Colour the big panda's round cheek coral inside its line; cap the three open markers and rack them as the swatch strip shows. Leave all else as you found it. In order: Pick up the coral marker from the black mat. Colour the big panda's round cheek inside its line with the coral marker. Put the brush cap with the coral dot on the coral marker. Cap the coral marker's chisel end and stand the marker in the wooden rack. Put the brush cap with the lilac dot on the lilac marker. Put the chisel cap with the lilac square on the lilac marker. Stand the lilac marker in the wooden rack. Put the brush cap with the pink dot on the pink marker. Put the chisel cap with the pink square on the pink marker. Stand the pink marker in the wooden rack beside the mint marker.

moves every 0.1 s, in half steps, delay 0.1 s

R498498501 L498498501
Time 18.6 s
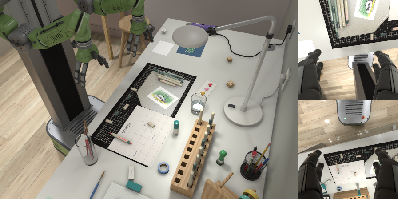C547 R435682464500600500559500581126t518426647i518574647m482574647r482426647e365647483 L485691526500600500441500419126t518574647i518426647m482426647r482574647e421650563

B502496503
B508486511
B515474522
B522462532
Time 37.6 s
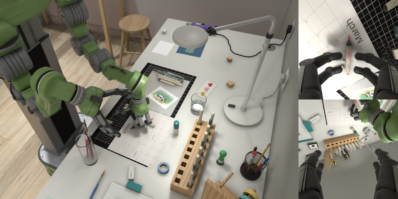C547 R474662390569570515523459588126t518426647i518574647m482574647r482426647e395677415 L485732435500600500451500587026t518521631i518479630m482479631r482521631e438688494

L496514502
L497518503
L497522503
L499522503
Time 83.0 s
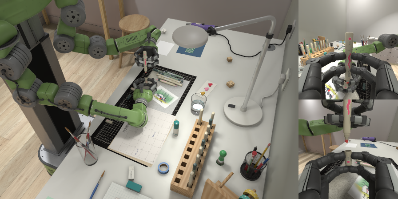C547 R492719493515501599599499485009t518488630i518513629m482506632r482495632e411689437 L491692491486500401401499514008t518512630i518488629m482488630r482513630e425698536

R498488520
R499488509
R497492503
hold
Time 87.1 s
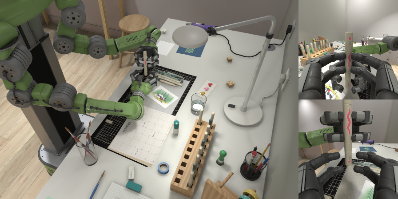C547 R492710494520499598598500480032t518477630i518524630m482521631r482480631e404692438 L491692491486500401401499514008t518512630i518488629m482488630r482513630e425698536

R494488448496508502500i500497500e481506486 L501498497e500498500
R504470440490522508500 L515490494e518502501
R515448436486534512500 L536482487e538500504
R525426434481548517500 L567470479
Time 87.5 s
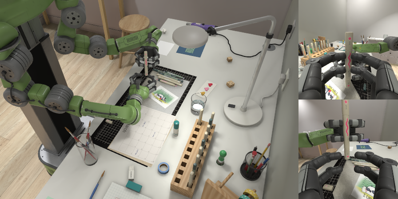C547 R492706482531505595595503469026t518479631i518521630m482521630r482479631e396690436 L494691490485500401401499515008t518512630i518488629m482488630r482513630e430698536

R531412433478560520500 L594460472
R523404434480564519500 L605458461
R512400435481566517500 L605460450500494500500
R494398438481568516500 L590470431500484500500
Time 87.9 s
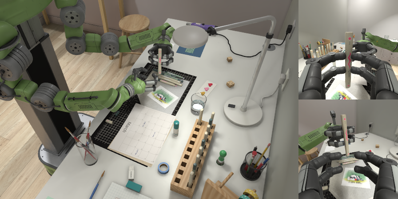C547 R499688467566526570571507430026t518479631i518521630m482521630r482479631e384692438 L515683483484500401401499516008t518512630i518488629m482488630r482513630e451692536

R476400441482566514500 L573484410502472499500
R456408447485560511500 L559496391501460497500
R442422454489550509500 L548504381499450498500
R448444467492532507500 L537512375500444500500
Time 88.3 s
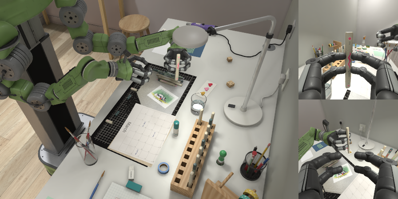C547 R494667453587539530531502405026t518479631i518521630m482521630r482479631e380693440 L531681462505500400400499495008t518512630i518488629m482488630r482513630e450694528

R461468479495516504500 L528516374500442500500
R479486491 L513526374500442500500
L497534378502444499500
Re525518498 L486534393501450497500e449494460
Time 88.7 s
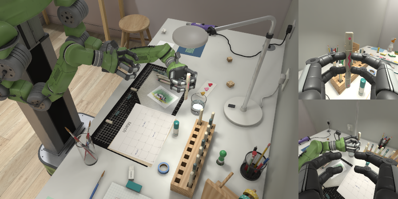C547 R487661449589542519520500402026t518479631i518521630m482521630r482479631e381693440 L538686434544501410410498456008t518512630i518488629m482488630r482513630e438698518

L482530408499458498500
L484530418500462500500
L486520439499472498500
L485508459498484496500
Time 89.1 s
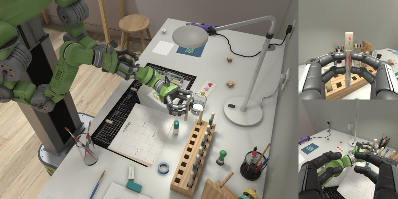C547 R487661449589542519520500402026t518479631i518521630m482521630r482479631e384695440 L536692415569500427427499431008t518512630i518488629m482488630r482513630e433690509

L489506468499488498500
L495506472499486498500e507462469
L496510474500486500500e505490470
L497516471502486504500
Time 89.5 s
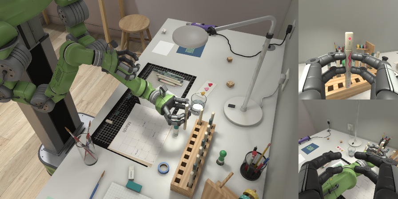C547 R487661449589542519521500402026t518479631i518521630m482521630r482479631e384695440 L535694408576498435435499424008t518512630i518488629m482488630r482513630e434683503

L496512469503488501500
L496510469502488499500
L508518456500482500500
L520526438500476500500
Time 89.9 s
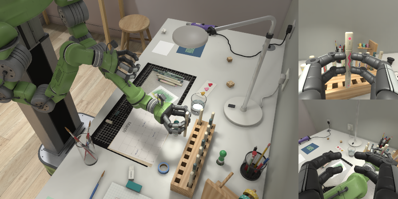C547 R487661449589542519521500402026t518479631i518521630m482521630r482479631e384695440 L535697401582500443443499418008t518512630i518488629m482488630r482513630e437683493

L524522447500482500500
L520512470500492500500
L511504491
hold
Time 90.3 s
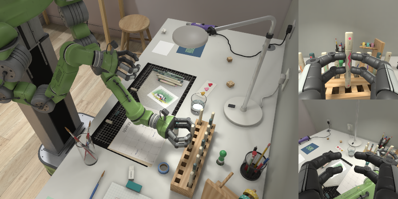C547 R487661448589542519520500402026t518479631i518521630m482521630r482479631e384695440 L540702391588500452452499412008t518512630i518488629m482488630r482513630e442682482

hold
hold
hold
hold
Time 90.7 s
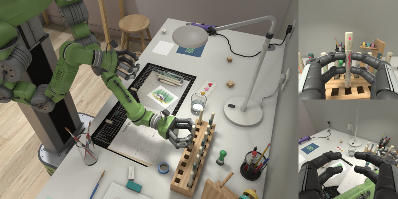C547 R487661449589542519521500402026t518479631i518521630m482521630r482479631e384695440 L540702391588500452452499412008t518512630i518488629m482488630r482513630e442682482

hold
R498500505 L500496504
hold
hold
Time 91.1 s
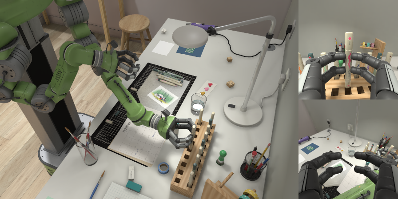C547 R487661449589542519521500402026t518479631i518521630m482521630r482479631e384695440 L540702392588500452452499412008t518512630i518488629m482488630r482513630e442682483

L499498503
hold
Lt500487491i500521486r500478485
R499498503 Lt500488492i500519488m500520487r500479487
L496500502t500489493i500518489m500519488r500480488
L496504502i500517489m500518489r500481488e499510498
L496508500503500501500t500490493i500517490m500517489r500482489
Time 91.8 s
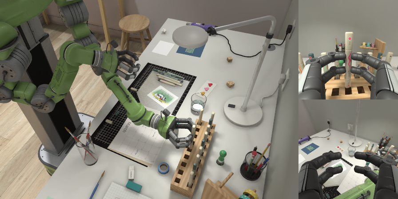C547 R487661449589542519521500402026t518479631i518521630m482521630r482479631e384696440 L540702392588500452452499412008t518512630i518488630m482488630r482513630e442683483

L496510500i500516490
L496510502t501490494m500517490r500483490
L496516502i500515491
L498520501m500516490
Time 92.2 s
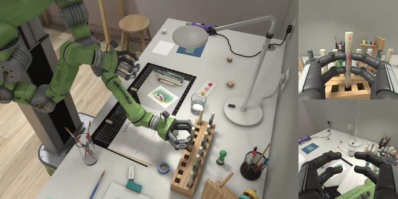C547 R487661449589542519521500402026t518479631i518521630m482521630r482479631e384696440 L540706391588501452452500412008t519513630i518488630m482488630r482513631e442684482

L499528503
L499536503
L499538503
L498534501
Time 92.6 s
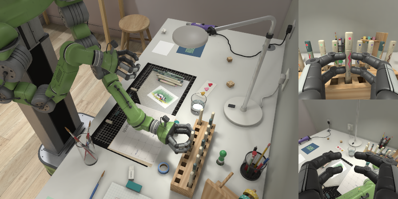C547 R487661449589542519521500402026t518479631i518521630m482521630r482479631e384696440 L540713391588501452452500412008t519513630i518488630m482488630r482513631e442689482

L498526501
L499514503
L499506503
hold
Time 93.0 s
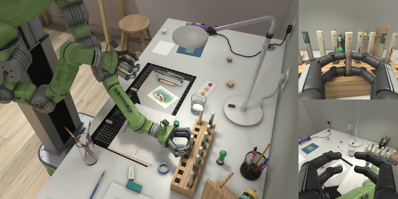C547 R487661449589542519521500402026t518479631i518521630m482521630r482479631e384696440 L540717391588501452452500412008t519513630i518488630m482488630r482513631e443691481

hold
hold
Lt500494497i500510495m500510495r500489495
Lt500499499i500502499m500502499r500498499
Lt500501500i500499500m500499500r500501500e498510501
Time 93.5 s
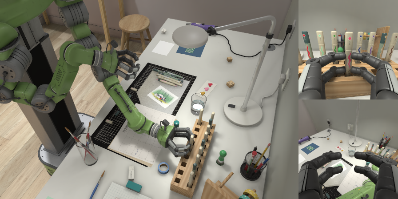C547 R487661449589542519521500402026t518479631i518521630m482521630r482479631e384696440 L540717391588501452452500412009t519513630i518488630m482488630r482513631e443691481

Lt500502500i500499500m500499500r500501500
Lt500502500i500498500m500498500r500501500
Lt500503500i500497500m500498500r500502500
Lt500506500i500493500m500492500r500507499
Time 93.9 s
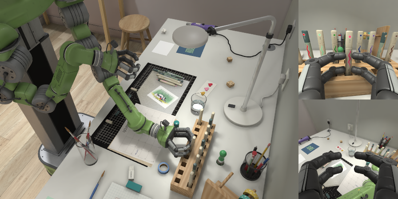C547 R487661449589542519521500402026t518479631i518521630m482521630r482479631e385696440 L540718391588501452452500412012t519515630i518486630m482486630r482515631e443692481

L495496504r500507499
L487496510t499504500i500495500
L476494514t499501500i500498500m500499500r500501500
L466484518503502497500t499506501i500494500m500495500r500505500
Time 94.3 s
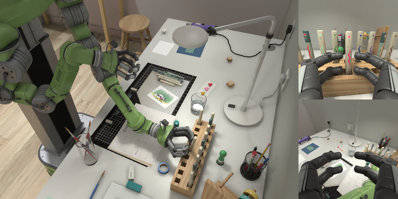C547 R487661449589542519521500402026t518479631i518521630m482521630r482479631e385696440 L538718392588501452452500412024t519521630i518480630m482479630r482521630e440693484

Re502498499 L463472520507506495500t500511501i500489500m500490500r500510500e469522541
Re502502499 L477452512520518490500t500514505i500484507m500484507r500515507e480506545
L494434500532528483500t500514511i500482515m500484513r500515513
L506438498533530480500t500515515i500486514m500486514r500514514
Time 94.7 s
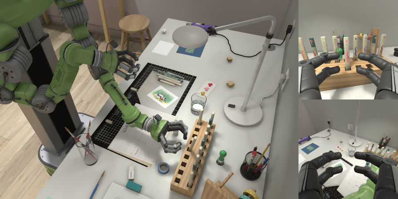C547 R487661449589542519521500402026t518479631i518521630m482521630r482479631e385696440 L532709395583502444444513418049t518533634i518468634m482468634r482533634e436691492

L508456499530528483500i500490509m500490509r500510509
Re502502499 L508462499526524485500t500506505i500494504m500493505r500507505e516458513
L504470500519518488500t500503501m500496502r500504502
L501484502t500501499
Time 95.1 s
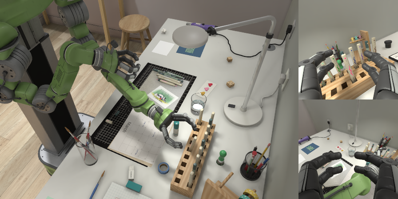C547 R487661449589542519521500402026t518479631i518521630m482521630r482479631e385696440 L533700394571506430433536435076t518545647i518454647m482454646r482546646e439682495

Lt500501499
L499500503500500500500
hold
hold
R498508505486492502500i500499500m500499500r500501500e515504500 L497484503504510490500
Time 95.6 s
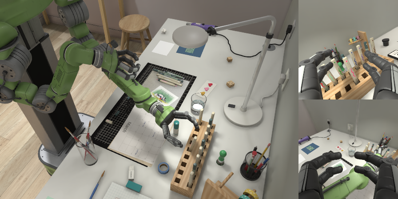C547 R487661449589542519521500402026t518479631i518521630m482521630r482479631e385696440 L533699394570506428432539437078t518547646i518452647m482453647r482547647e439682496

R499520507467482505500t500502499i500496499m500496499r500505498e532512500 L498466505512522478500
R499532513445466508500t500502500i500498500m500498500r500502500e539508499 L494450511526536463500
R498542516428452510500t500502499i500497499m500497499r500504499e533496502 L489440522536548451500
R492552518420442511500t500505498i500493497m500493497r500507497e525492503 L484454539544554445500
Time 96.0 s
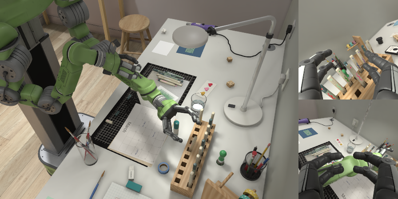C547 R487668451582554521544466417022t518481630i518518630m482518630r482482630e392698440 L532690396551505414434566464078t518547646i518453647m482453647r482547647e442678501

R488556518416434511500t500500501i500501501m500501501r500499501 L480476558552556442500
R485556515418426510500t500499501r500497501 L479502580556558442500
R482558514422422510500i500504502m500504502 L481524601560558445500
R477558514427418511500 L484544619560556452500
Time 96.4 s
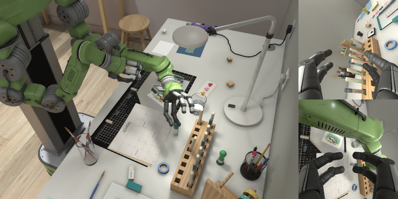C547 R483682455565573521576437484021t518481630i518518631m482518631r482482630e395696441 L527690412518528406465592521078t518547646i518453647m482453647r482547647e448674509

R475560512431416511500 L486558633561552458500
R471562510437412509500 L489566641559546465500
R469564508441408509500 L494564643555542471500
R467566505444404512500 L495562647553538476500
